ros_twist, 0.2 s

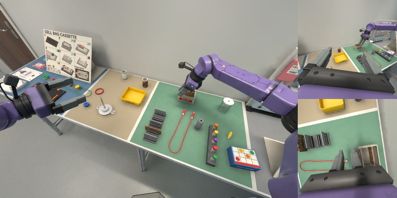R 604 -240 120, 19 34 -92, 89 -46 1, 24. L 483 212 303, 59 -79 -16, -81 -57 -13, 94. Base. Camera 128 -9 622, 66 -8 -75, -11 -99 0

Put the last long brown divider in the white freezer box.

right_twist: {linear: {x: -0.190, y: 0.204, z: 0.005}, angular: {x: 0.00, y: 0.00, z: 0.00}}
right_gripper: {position: 0.024}
left_twist: {linear: {x: 0.000, y: 0.000, z: 0.000}, angular: {x: 0.00, y: 0.00, z: 0.00}}
left_gripper: {position: 0.094}
cmd_vel: {linear: {x: 0.000, y: 0.000}, angular: {z: 0.00}}
